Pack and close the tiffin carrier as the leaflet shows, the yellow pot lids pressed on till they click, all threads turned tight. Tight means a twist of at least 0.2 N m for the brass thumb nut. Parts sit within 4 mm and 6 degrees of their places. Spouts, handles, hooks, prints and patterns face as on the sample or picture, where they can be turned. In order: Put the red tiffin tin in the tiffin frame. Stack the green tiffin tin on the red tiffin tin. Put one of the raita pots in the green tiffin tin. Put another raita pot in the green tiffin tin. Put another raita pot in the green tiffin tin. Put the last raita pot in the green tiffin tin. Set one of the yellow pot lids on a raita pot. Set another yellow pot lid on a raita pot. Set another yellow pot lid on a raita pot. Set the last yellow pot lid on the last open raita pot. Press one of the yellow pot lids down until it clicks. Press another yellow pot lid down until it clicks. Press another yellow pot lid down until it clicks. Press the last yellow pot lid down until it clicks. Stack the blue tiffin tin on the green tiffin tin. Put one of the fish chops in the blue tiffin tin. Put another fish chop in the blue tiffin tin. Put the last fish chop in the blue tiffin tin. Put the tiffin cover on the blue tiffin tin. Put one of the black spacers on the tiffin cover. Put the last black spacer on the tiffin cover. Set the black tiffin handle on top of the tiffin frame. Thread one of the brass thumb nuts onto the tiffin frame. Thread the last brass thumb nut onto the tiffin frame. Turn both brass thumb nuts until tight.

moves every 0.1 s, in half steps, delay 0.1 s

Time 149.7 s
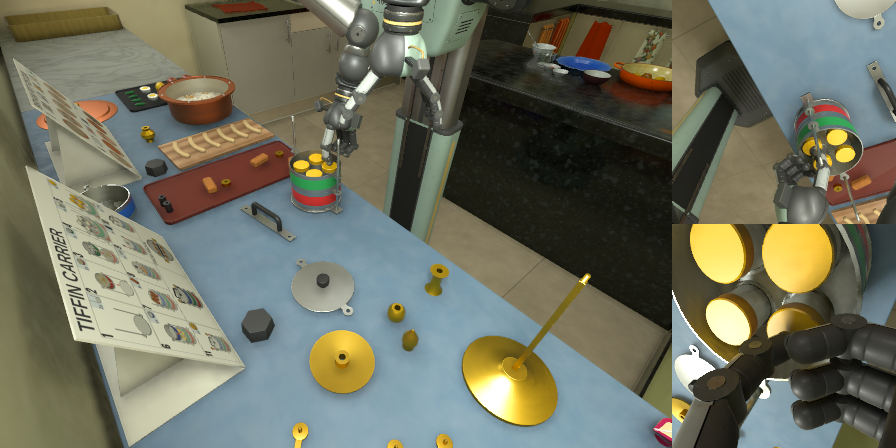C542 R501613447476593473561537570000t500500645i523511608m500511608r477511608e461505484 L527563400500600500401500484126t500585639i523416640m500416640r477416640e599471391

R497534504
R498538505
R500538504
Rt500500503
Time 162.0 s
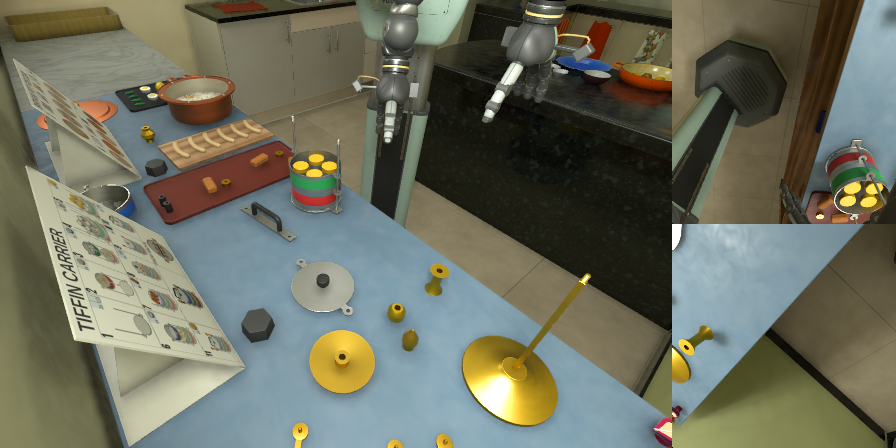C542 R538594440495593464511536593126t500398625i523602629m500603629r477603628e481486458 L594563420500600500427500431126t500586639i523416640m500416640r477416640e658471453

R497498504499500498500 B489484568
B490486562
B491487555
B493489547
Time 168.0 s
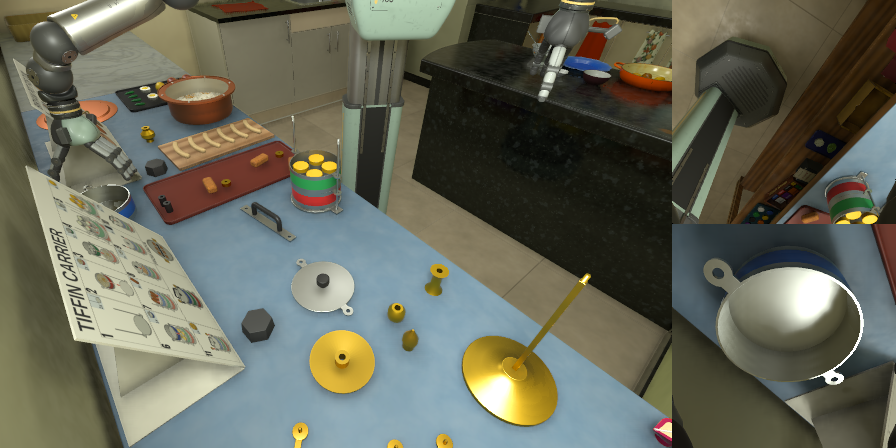C542 R356617430504598483598500518126t500414639i523584641m500584641r477584641e416524484 L623563449500600500456500410126t500585639i523416640m500416640r477416640e672471502

hold
R505498502
R506502494
R508508485
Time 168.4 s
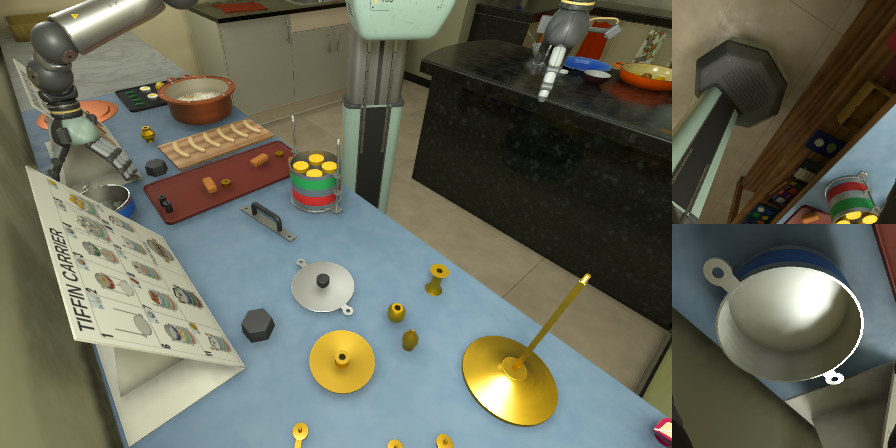C542 R356617430503598483598500518126t500414639i523584641m500584641r477584641e416524484 L622563449500600500456500410126t500586639i523416640m500416640r477416640e672471502

R513522473
R515534465499498503500
R514538475
R508536489
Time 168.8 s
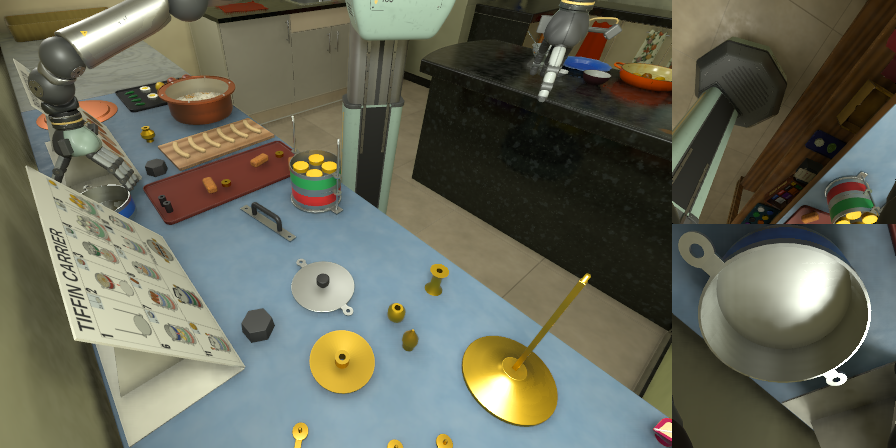C542 R358622424503599483598500519126t500414639i523584641m500584641r477584641e421530478 L623563449500600500456500410126t500585639i523416640m500416640r477416640e672471502

R504526500
R502516504
R502504504
hold
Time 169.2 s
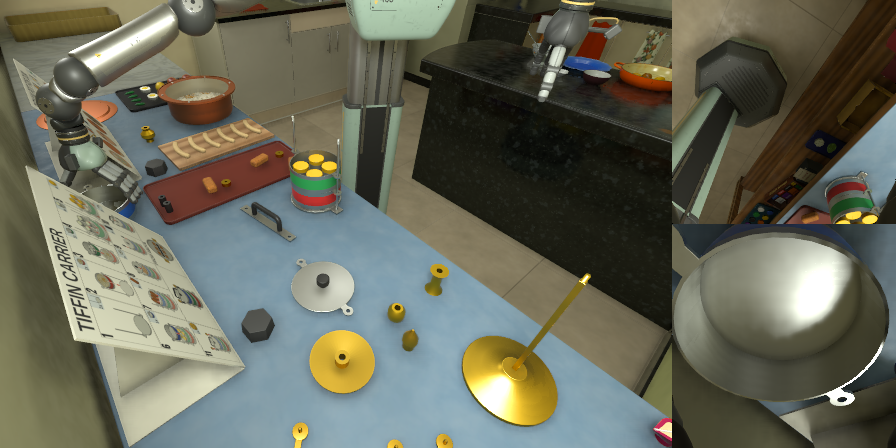C542 R358629422503599483598500519126t500414639i523584641m500584641r477584641e423536477 L622563449500600500456500410126t500586639i523416640m500416640r477416640e672471502

hold
hold
hold
hold
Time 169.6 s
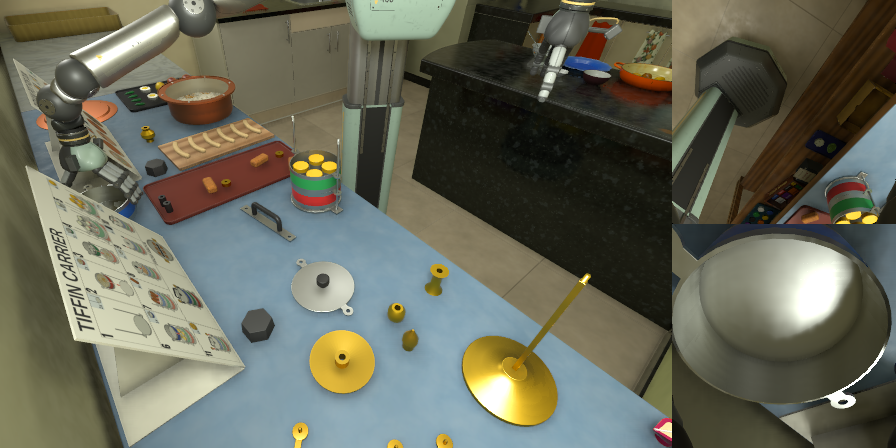C542 R359629422503598483598501519126t500414639i523584641m500584641r477584641e423536477 L623563449500600500456500410126t500586639i523416640m500416640r477416640e672471502

R505496504
R506494503
R506494503
hold
R505496504
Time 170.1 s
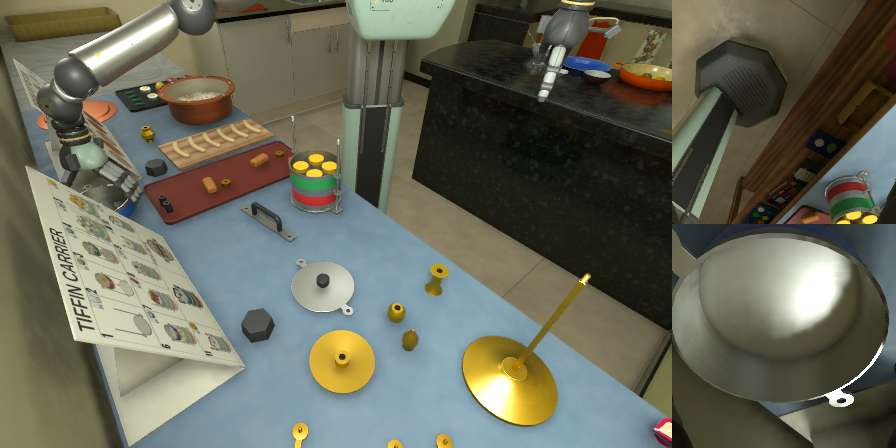C542 R359629422503598483598501519126t500414639i523584641m500584641r477584641e423535477 L622563449500600500456500410126t500585639i523416640m500416640r477416640e672471502

hold
Rt500503502i500497502m500498501r500497502
Rt500506504i500494504m500495503r500493504
Rt500510505i500490505m500492505r500490505
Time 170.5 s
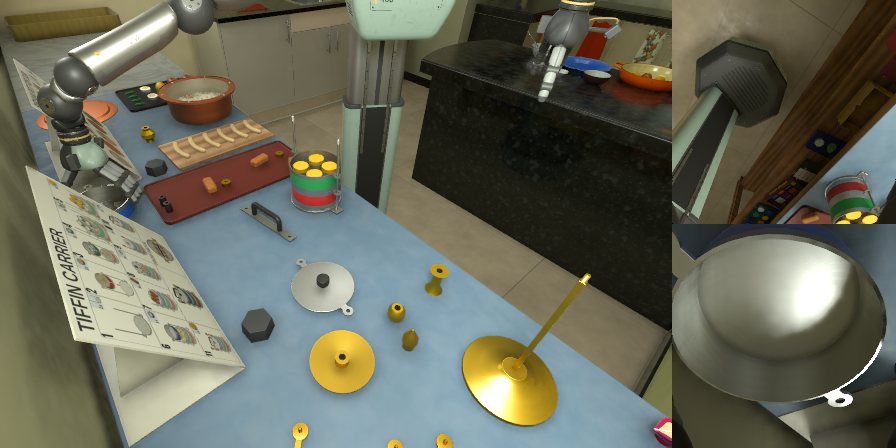C542 R359629422503598483598501519126t500415639i523584641m500584641r477584641e423535477 L622563449500600500456500410126t500585639i523416640m500416640r477416640e672471502

Rt500512505i500489504m500489505r500488504
Rt500512504i500491503m500489504r500489503
Rt500496498i500497501m500491502r500493501
Ri500498500m500497501
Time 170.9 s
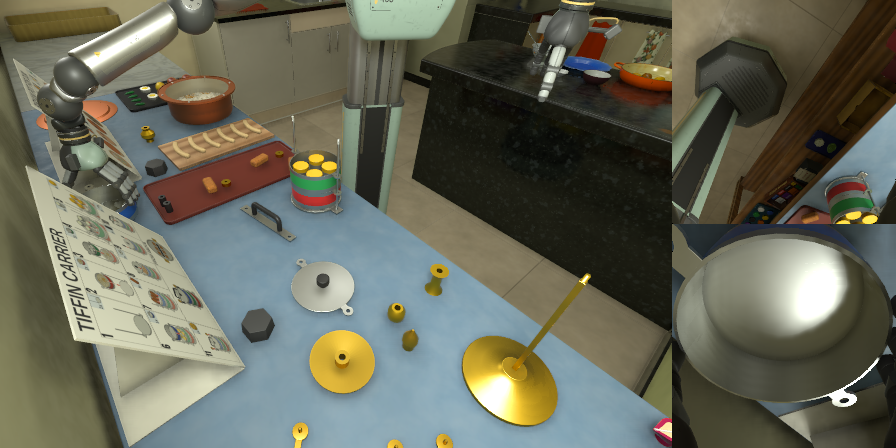C542 R359629423503598483598501519126t500424644i523573646m500574645r477571646e423535477 L622563449500600500456500410126t500585639i523416640m500416640r477416640e672471502

Rt500499500i500496501m500496502r500498501
Rt500508503i500493502m500494503r500496502
Rt500516506i500489502m500488502r500492502
R504494503t500516507i500489502m500487502r500489502
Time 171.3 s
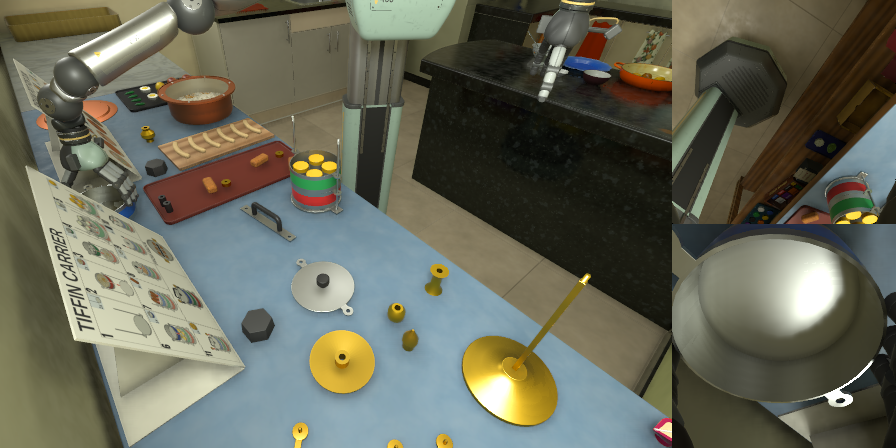C542 R359629422503598483598501519126t500421643i523569647m500571647r477567647e423535477 L623563449500600500456500410126t500586639i523416640m500416640r477416640e672471502

R504488503t500515506r500490501
R502478504t500516506i500492501m500490502r500493501
R505458504t500517506
R509442504t500515505i500493501m500491501r500494500
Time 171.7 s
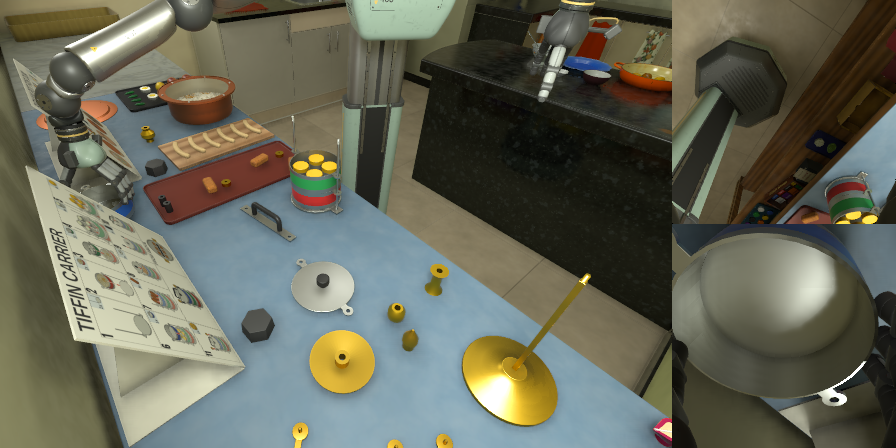C542 R359626422502598483598501519117t500429646i523562648m500563648r477561648e422533477 L622563449500600500456500410126t500586639i523416640m500416640r477416640e672471502

R520424499t500498498i500508499m500506499r500508499
R536412495r500509498
R540430495t500494496
R527466499i500503499m500504499r500504499
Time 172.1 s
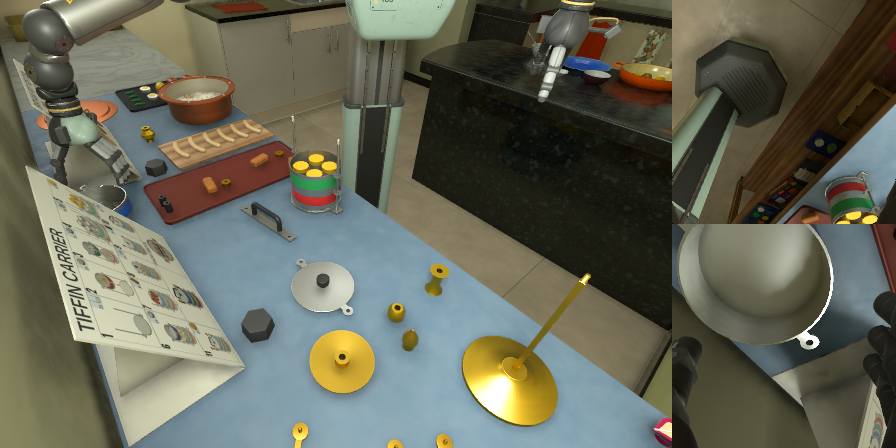C542 R364609421502598482598501519116t500432647i523566647m500566647r477565647e417520482 L622563449500600500456500410126t500586639i523416640m500416640r477416640e672471502

Rt500499499
hold
R501498502
R498492508500502500500t500496500i500504500m500504500r500503500
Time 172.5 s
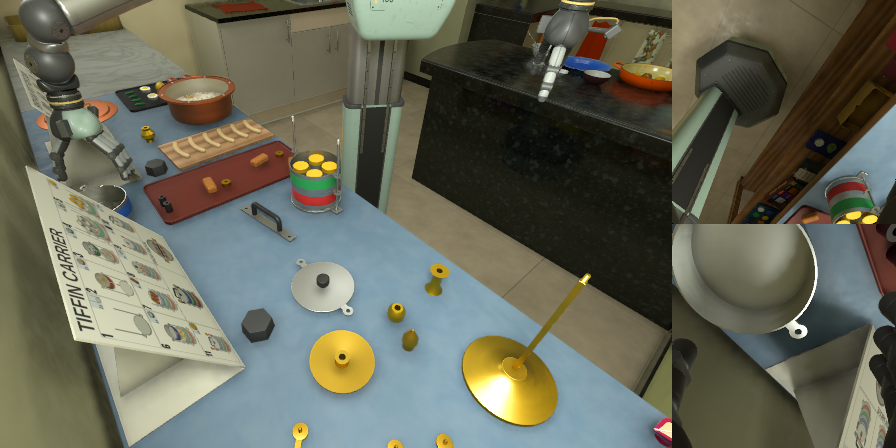C542 R365608420502598483598501519120t500430645i523568647m500568647r477568647e415517485 L622563449500600500456500410126t500585639i523416640m500416640r477416640e672471502

R491484516500504500500t500493499i500507499m500507499r500507499
R481482524500508500500t500490497i500510497m500510497r500510497
R471488531500512500500t500489496i500510496m500510496r500511496
R473508530500514500500t500490495i500510495m500510495r500510495
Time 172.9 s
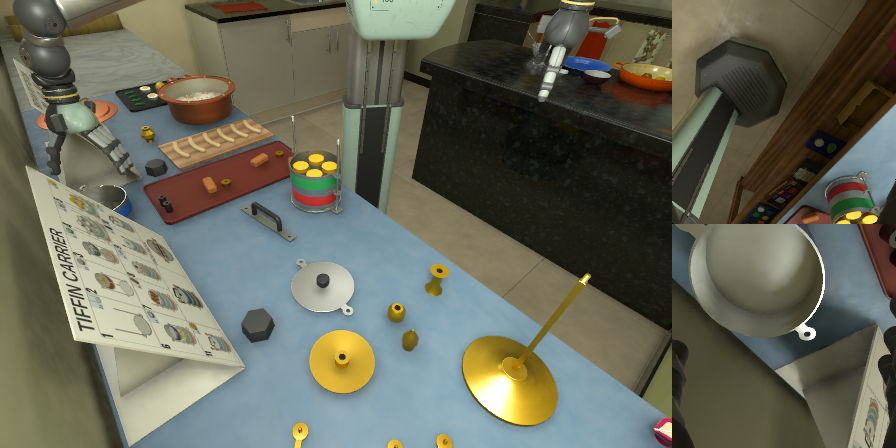C542 R362605424502599483599501515126t500423644i523575645m500576645r477576645e415516486 L623563449500600500456500410126t500586639i523416640m500416640r477416640e672471502

R477528526500514500500
R486540516500514500500
R494544510500512500500
R499534507498508501500
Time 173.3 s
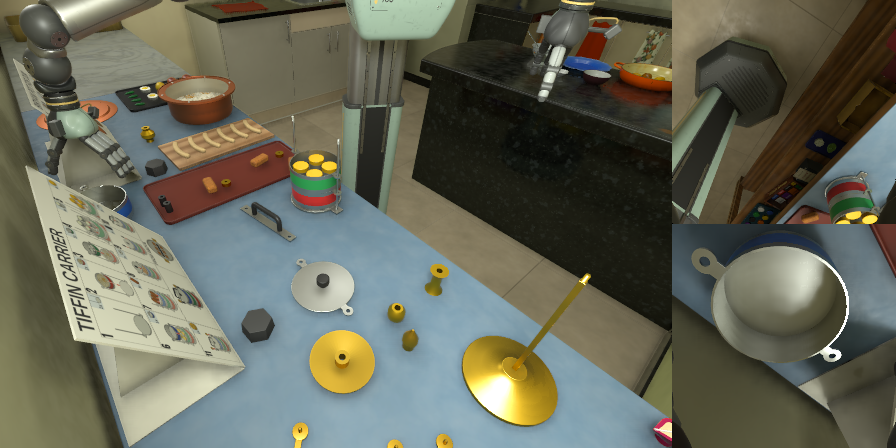C542 R357613428501599483600500504126t500415640i523583641m500584641r477584641e415520485 L622563449500600500456500410126t500586639i523416640m500416640r477416640e672471502

R502520504498504501500
R502506504
R504500503500500500500
hold
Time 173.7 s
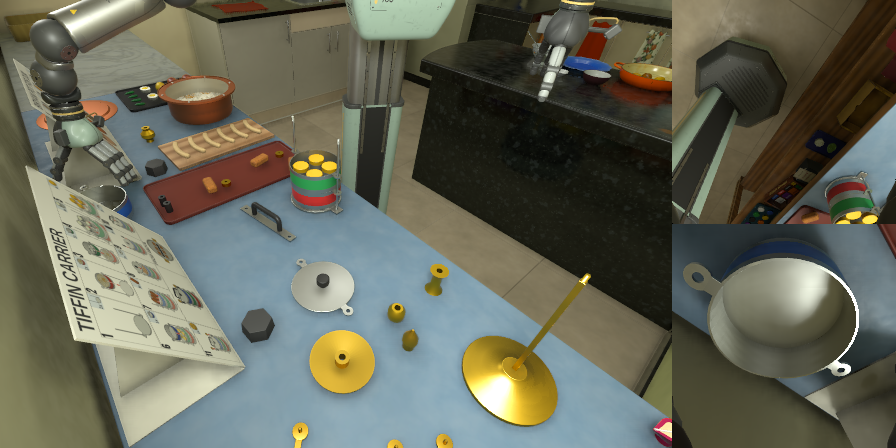C542 R357617428500598483600500501126t500414639i523584641m500584641r477584641e415523485 L623563449500600500456500410126t500585639i523416640m500416640r477416640e672471502

hold
R503502496
R502510487
R503524476
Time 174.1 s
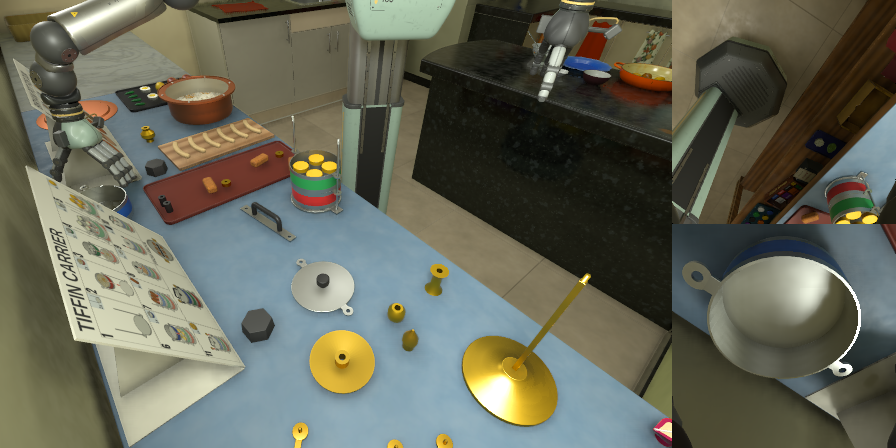C542 R357618427500599483600500501126t500414639i523584641m500584641r477584641e418525482 L622563449500600500456500410126t500585639i523416640m500416640r477416640e672471502

R502536470
R504538478
R503534494
R502524504
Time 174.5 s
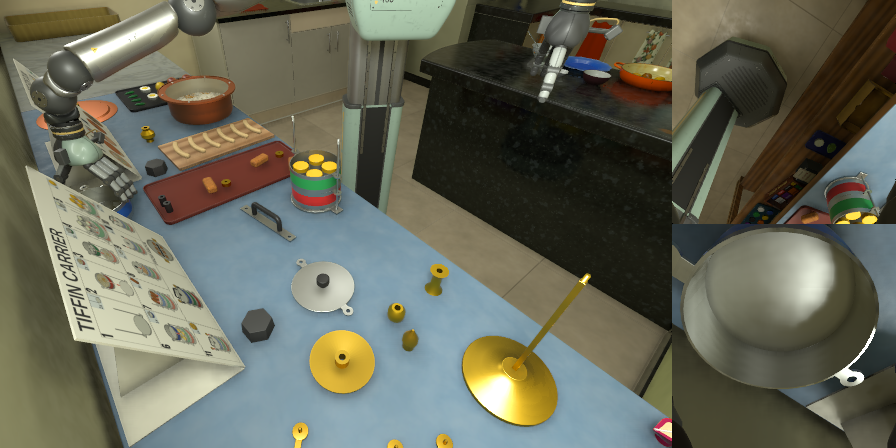C542 R357626422500599484600500501126t500414639i523584641m500584641r477584641e424535476 L623563449500600500456500410126t500585639i523416640m500416640r477416640e672471502

R502514504
R504504503
hold
hold
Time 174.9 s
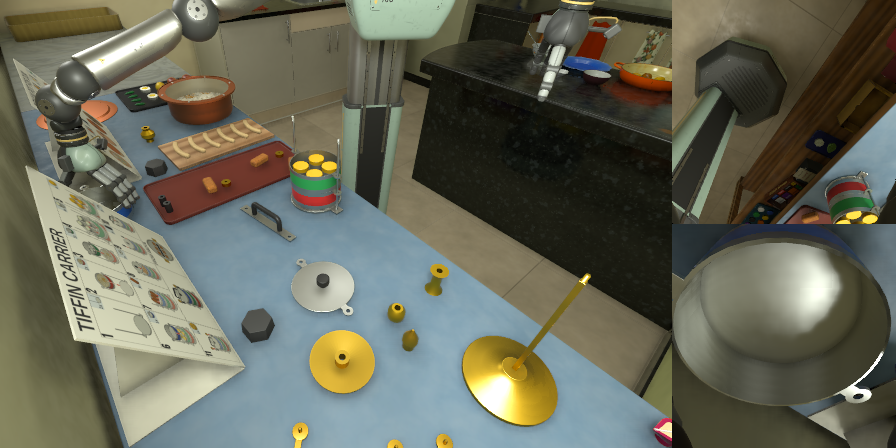C542 R357629422500599483600500501126t500414639i523584641m500584641r477584641e425538476 L622563449500600500456500410126t500586639i523416640m500416640r477416640e672471502

hold
Rt500504503i500497502m500497502r500497502
Rt500508505i500494504m500493504r500494504
Rt500511505i500491505m500490505r500491505
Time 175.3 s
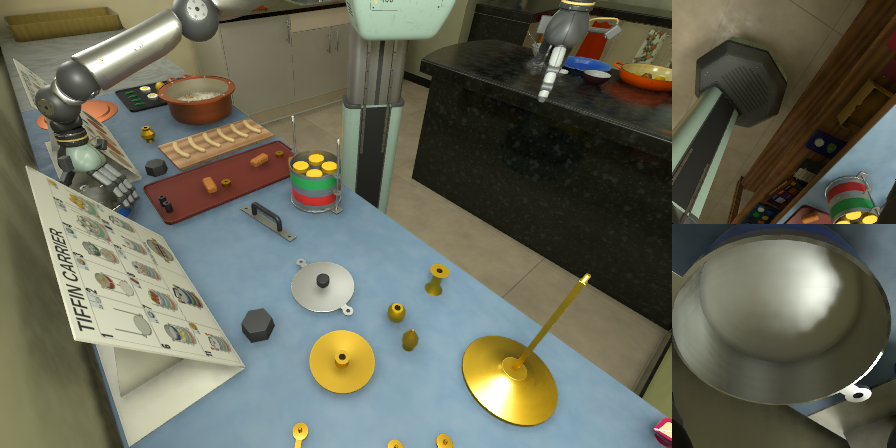C542 R357629422500599483600500501126t500415640i523583642m500583642r477583641e425538476 L623563449500600500456500410126t500585639i523416640m500416640r477416640e672471502

Rt500512504i500489504m500488504r500489504
Rt500508502i500493503m500489503r500489503
Rt500495497i500496501m500501499r500496501
Rt500493497i500496500m500503499r500498500
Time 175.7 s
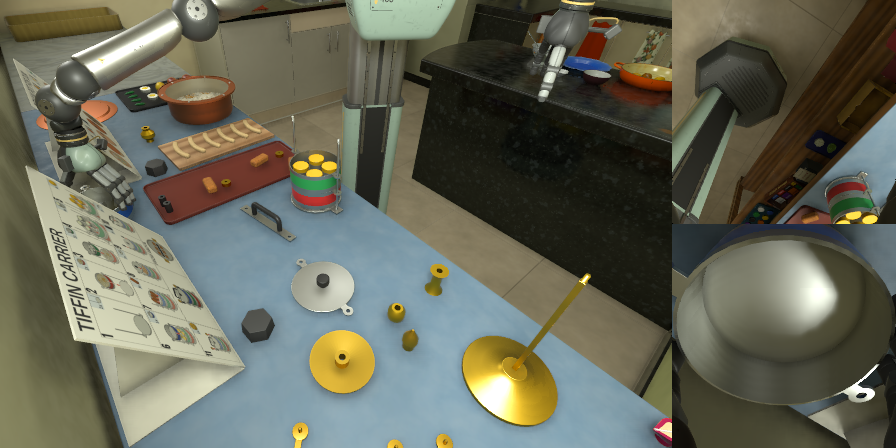C542 R357629422500599483600500501126t500423643i523573646m500575645r477572646e425538476 L622563449500600500456500410126t500586639i523416640m500416640r477416640e672471502

Rt500499500i500497501m500494503r500497501
Rt500512505i500492502m500486504r500490502
Rt500522508i500488503m500481505r500486503
Rt500526509i500484502m500480503r500483502
Rt500527509
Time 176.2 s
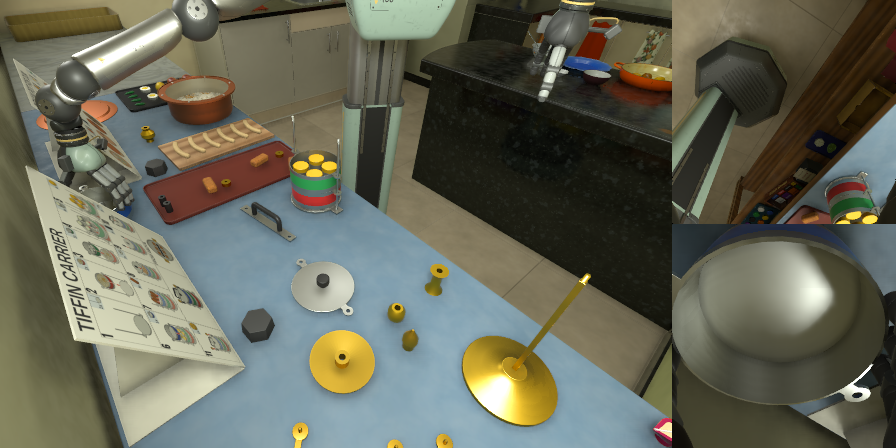C542 R357629422500599483600500501126t500420642i523568647m500571646r477567647e425538476 L623563449500600500456500410126t500585639i523416640m500416640r477416640e672471502

hold
R505490504i500489502m500485503r500488502
R505480504t500527509
R502460504
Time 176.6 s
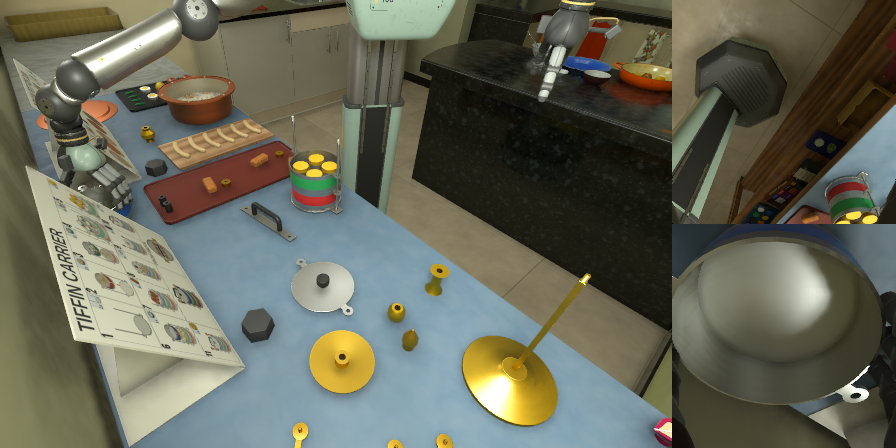C542 R357629422500599483600500501126t500420642i523565647m500569646r477565647e425538476 L623563449500600500456500410126t500585639i523416640m500416640r477416640e672471502

R506442503
R518422500e486440499
R535412497500502500500e473426517
R549420494e456430546
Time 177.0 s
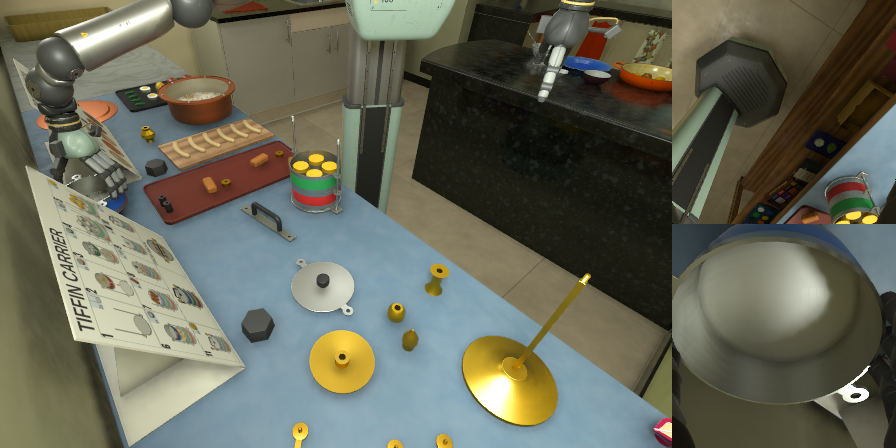C542 R358618421500598483600500501126t500420643i523565647m500569646r477565647e422529476 L622563449500600500456500410126t500585639i523416640m500416640r477416640e672471502

R559432491e456446562
R566440488e467460556
R578444481
R591452474
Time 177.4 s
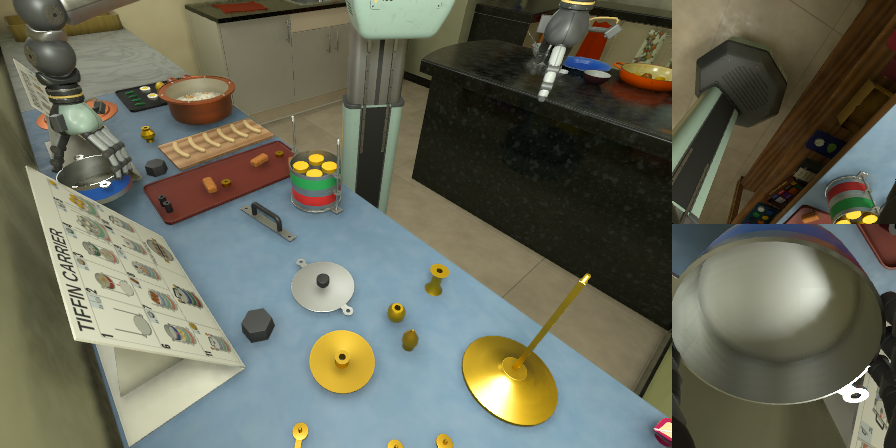C542 R369602418499598483600501501126t500420643i523565647m500569646r477565647e413516489 L622563449500600500456500410126t500586639i523416640m500416640r477416640e672470502

R598462471499498498500
R602472471
R602482471
R600496472
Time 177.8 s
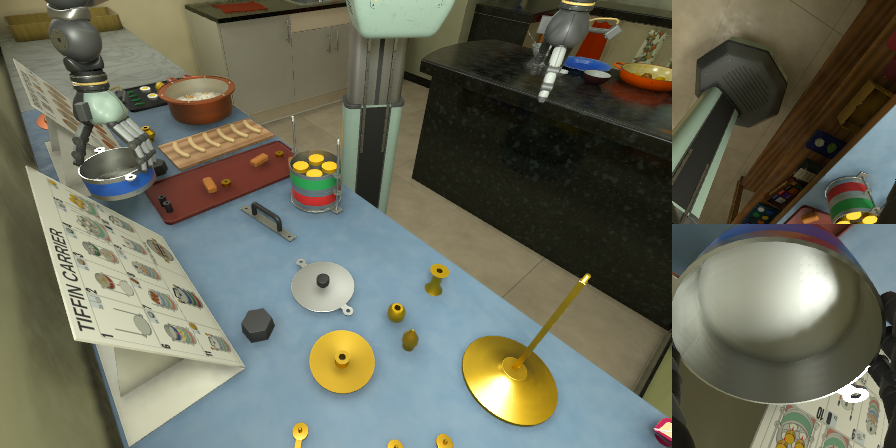C542 R389594412499598482600501501126t500420643i523565647m500569646r477565647e411513494 L623563449500600500456500410126t500586639i523416640m500416640r477416640e672470502

R595512474
R584526478
R560538486
R536538492
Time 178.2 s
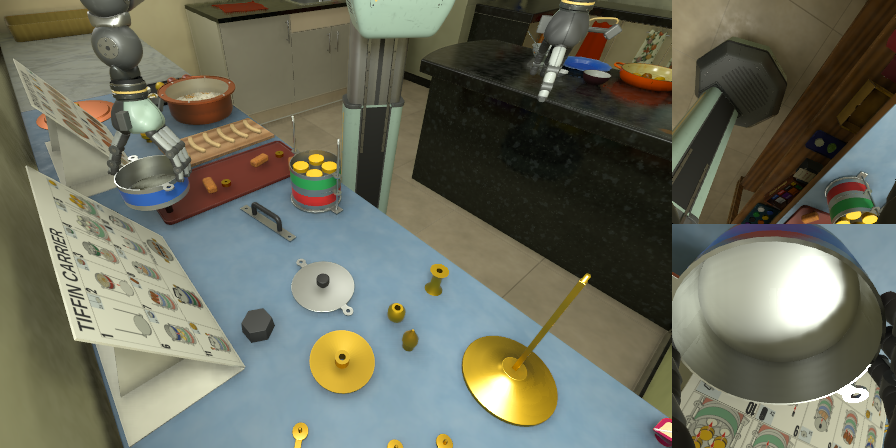C542 R409597406499598483600501501126t500420643i523565647m500569646r477565647e412514491 L623563449500600500456500410126t500585639i523416640m500416640r477416640e672470502

R518528500e507502487 Le496500497
R506516503
hold
R502498504
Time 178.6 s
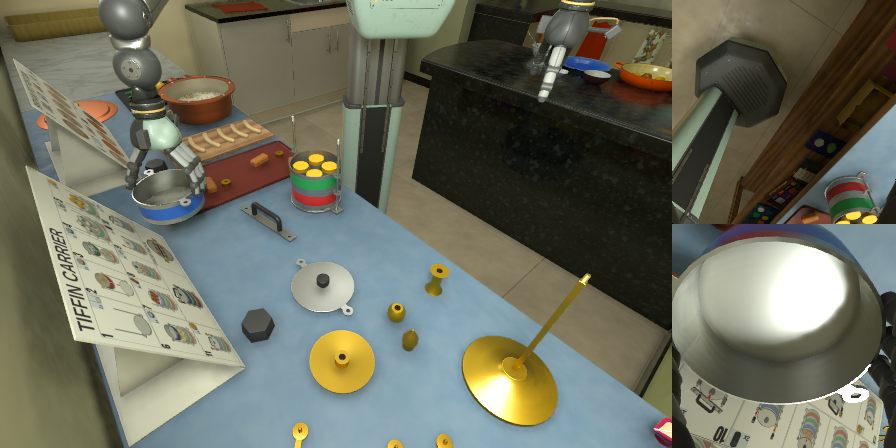C542 R414604404500598483600500501126t500420643i523565647m500569646r477565647e413515489 L622563449500600500456500410126t500585639i523416640m500416640r477416640e672470502

hold
hold
B500501498
B502503492
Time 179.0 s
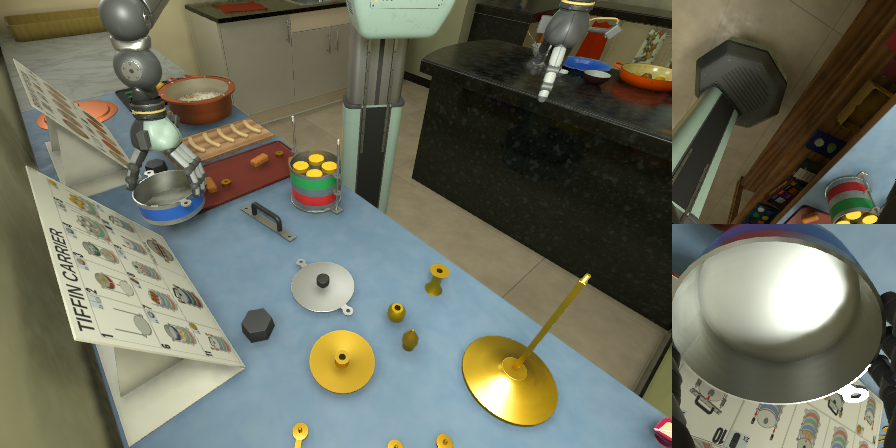C542 R414604404500598483600500502126t500420643i523565647m500569646r477565647e413515489 L623563449500600500456500410126t500585639i523416640m500416640r477416640e672470502

B505506481
B509510469
B512514458
B515517449
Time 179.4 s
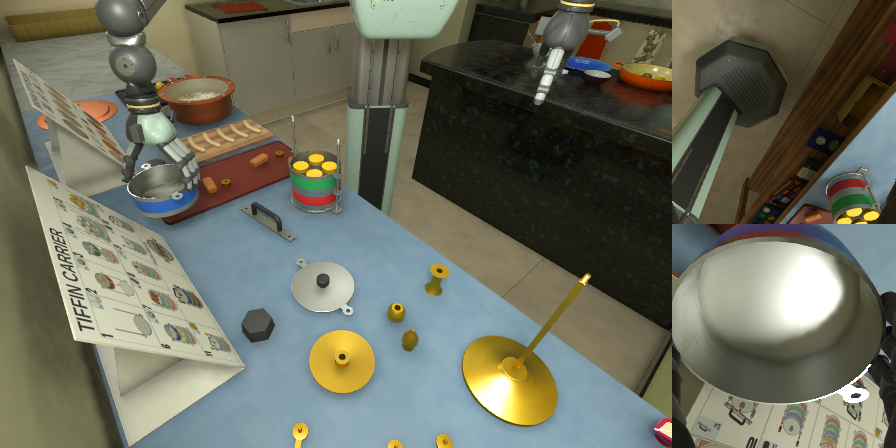C542 R408604412499598483600500494126t500420643i523565647m500569646r477565647e413515494 L618563442500600500450500414126t500586639i523416640m500416640r477416640e671470494

B517519441
B519521434
B520522429
B522523425
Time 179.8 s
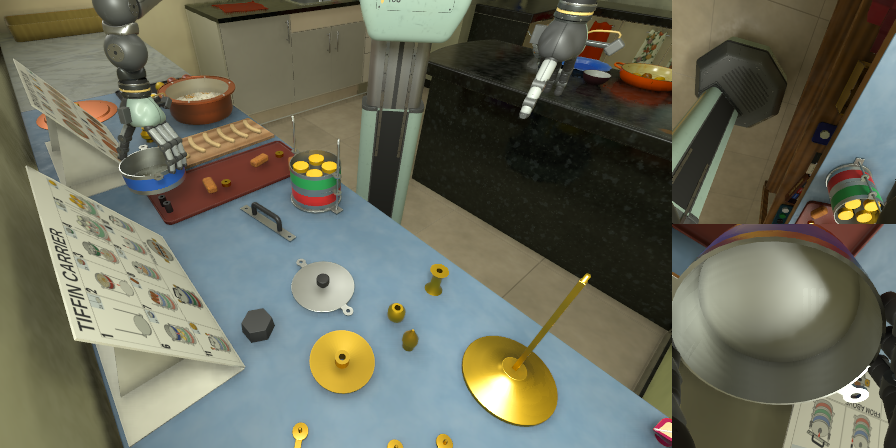C542 R394604434495598483597500476126t500420643i523565647m500569646r477565647e413515512 L606563423500600500434500425126t500585639i523416640m500416640r477416640e668470466

B523524423
B523525422
Rt500526508m500484503r500487502 B522524424
B520523428
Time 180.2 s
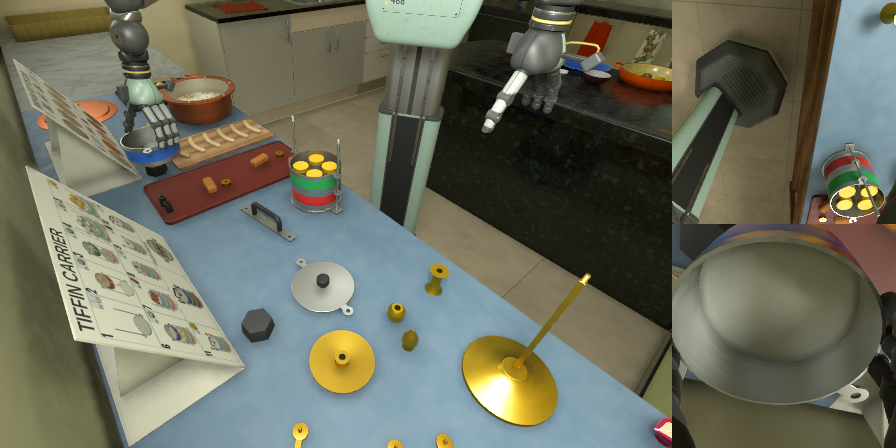C542 R381604464492598485589500454126t500420643i523565647m500569646r477565647e419515536 L586563404500600500419500442126t500586639i523416640m500416640r477416640e656470432

B519521433
B517519439
B515516447
B512513457
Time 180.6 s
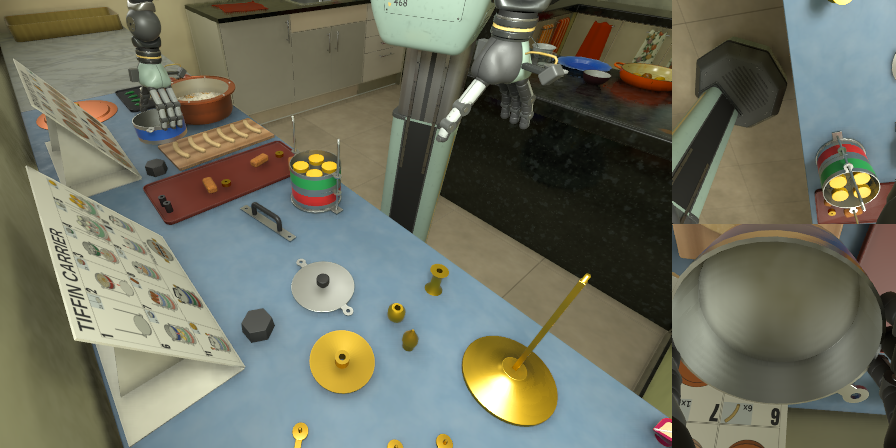C542 R377604492489598487578500437126t500420643i523565647m500569646r477565647e429515556 L566563393500600500409500459126t500586639i523416640m500416640r477416640e639470404

B509511467
B506508478
B503504490
hold
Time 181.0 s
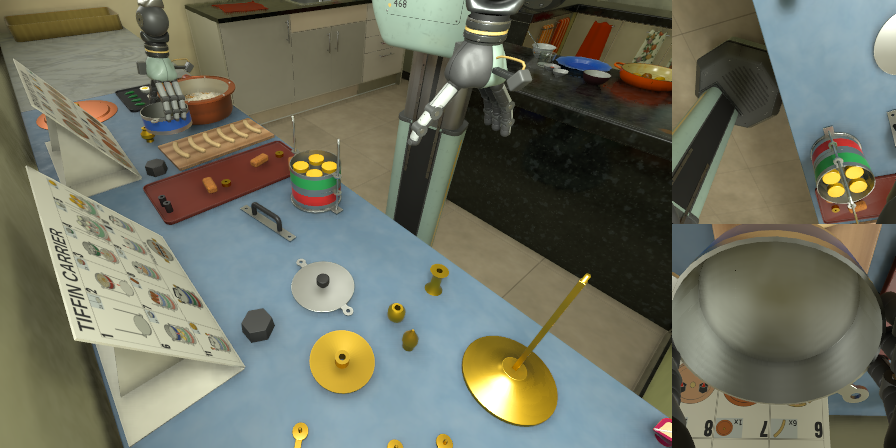C542 R377604504488598488572500431126t500420643i523565647m500569646r477565647e435515565 L556563388500600500405500468126t500586639i523416640m500416640r477416640e628470392

hold
hold
hold
Rt500525508i500488502
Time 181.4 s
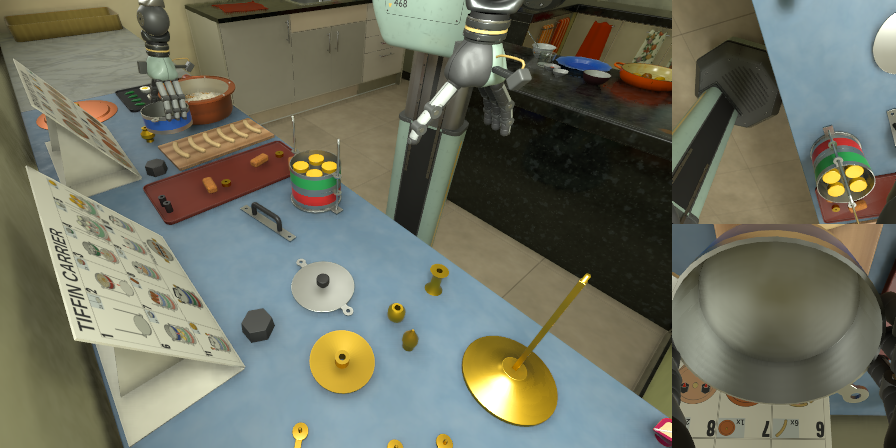C542 R377604504488598488572500431126t500420643i523565647m500569646r477565647e435515565 L556563389500600500405500468126t500585639i523416640m500416640r477416640e628470391

hold
hold
hold
hold
R503488501
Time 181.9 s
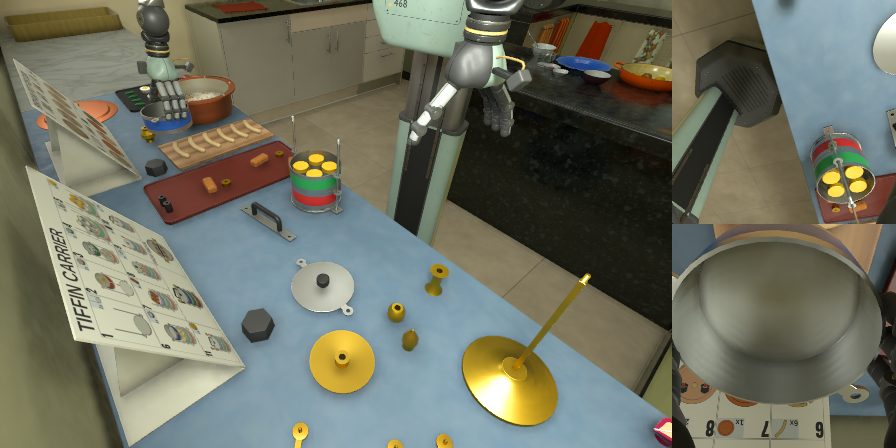C542 R377604504488598488572500431126t500420643i523565647m500569646r477565647e435515565 L556563389500600500405500468126t500585639i523416640m500416640r477416640e628470391

R504478500
R505458497
R507438492500498500500t500524508r500486503
R516420478500496500500
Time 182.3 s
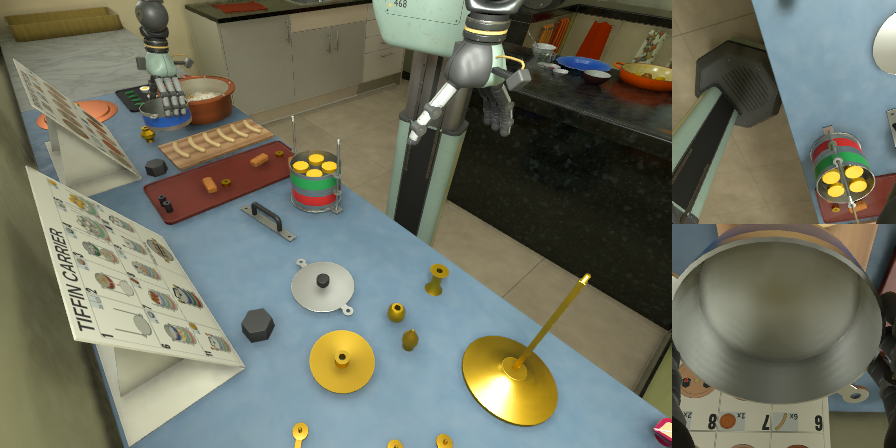C542 R377600504488598488572500431126t500420643i523565647m500569646r477565647e436514565 L556563389500600500405500468126t500585639i523416640m500416640r477416640e628470391

R527410465500494500500
R536414453500490500500e495470478
R543426448500488500500e495454473
R550434444500488500500e496446471
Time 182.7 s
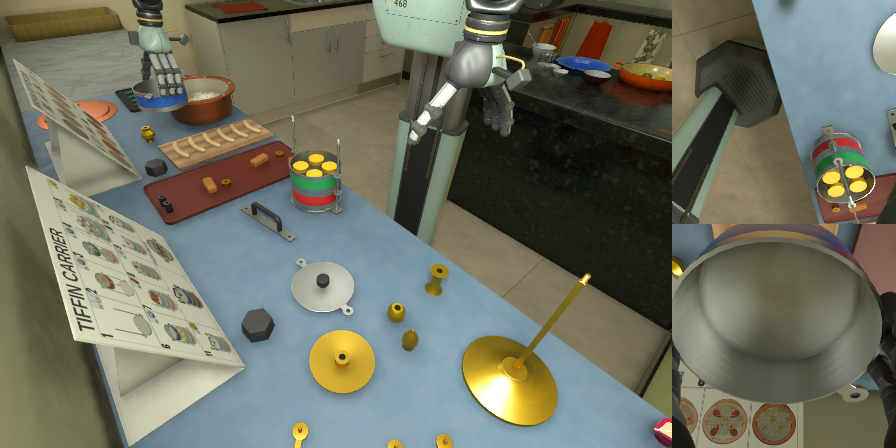C542 R382582497488598487575500434126t500420643i523565647m500569646r477565647e435510563 L556563389500600500405500468126t500585639i523416640m500416640r477416640e628470391

R558436439500486500500e497446470
R566442437500486500500e498450467
R571448437500486500500e500452466
R576452439499484498500e501454463
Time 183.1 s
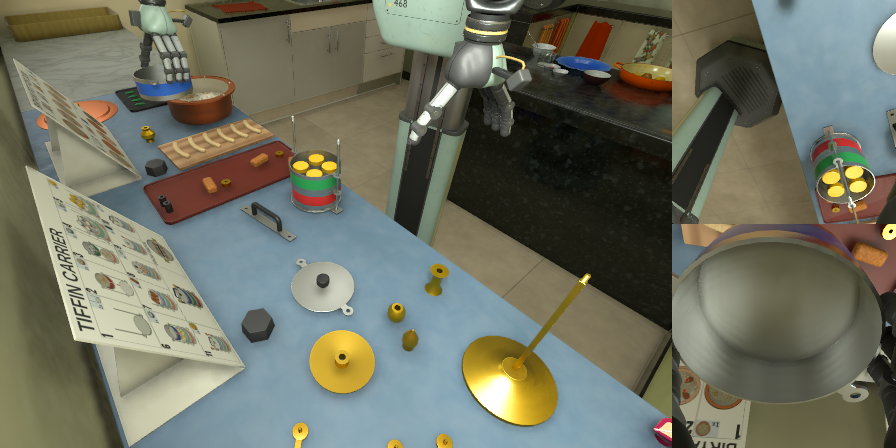C542 R393569484489598486582501442126t500420643i523565647m500569646r477565647e435499559 L556563389500600500405500468126t500586639i523416640m500416640r477416640e628470391

R583456438499484498500e505450466
R587462442500486500500e508446464
R590466448500486500500e507456462
R594470450499484498500e509458466
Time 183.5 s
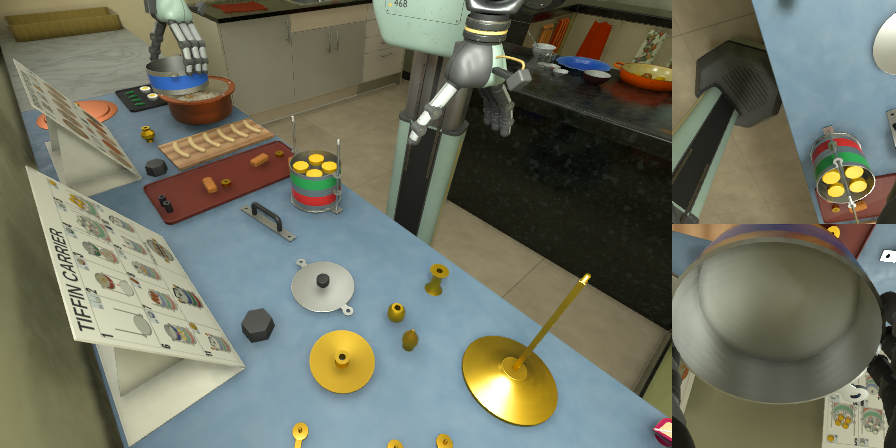C542 R410561471491598485587501452126t500420643i523565647m500569646r477565647e436488552 L556563389500600500405500468126t500586639i523416640m500416640r477416640e628470391

R595476454499484498500e511458465
R599480461499486498500e509466466
R601484464499486498500e506474465
R602488471500484500500e507478462
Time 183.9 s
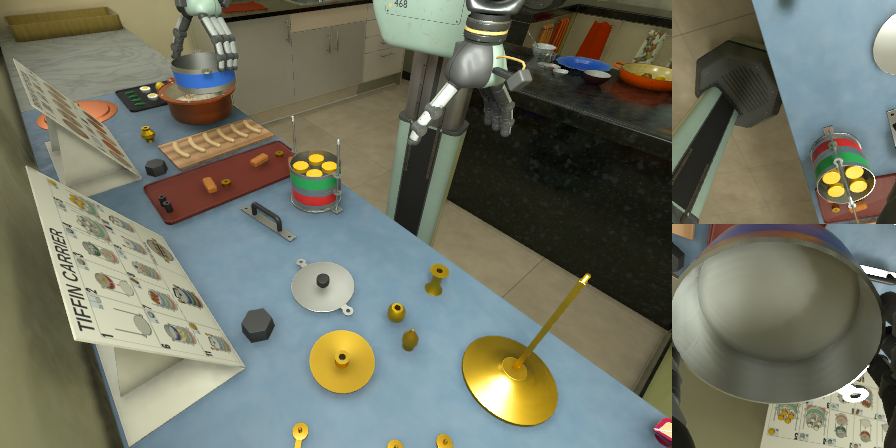C542 R431556461493598484592500462126t500420643i523565647m500569646r477565647e438480545 L556563388500600500405500468126t500585639i523416640m500416640r477416640e628470391

R604492474500484500500e507480462
R605498480499486498500e509480461
R608504486499486498500e508480460
R605510494499486498500e509484457
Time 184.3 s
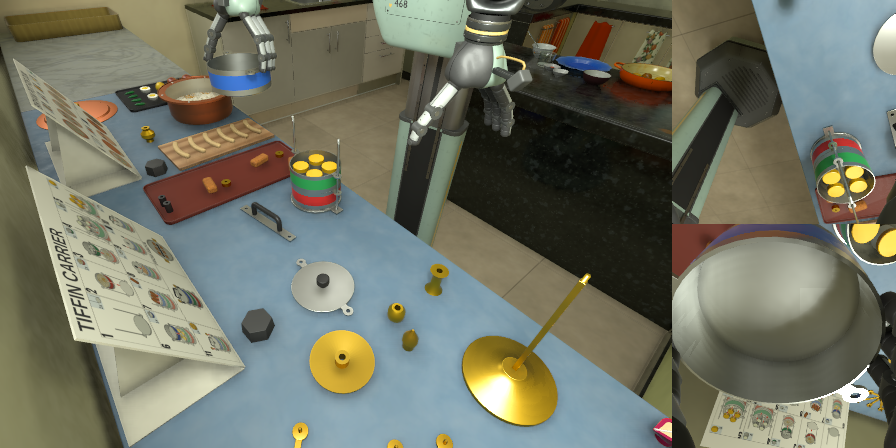C542 R454555455494598483596501472126t500420643i523565647m500569646r477565647e440474538 L556563388500600500405500468126t500585639i523416640m500416640r477416640e628470391

R606514496499484498500e510486454
R605522501499484498500e511490449
R601530507500486500500e513492443
R597538512500486500500t500523507m500483503e512498437
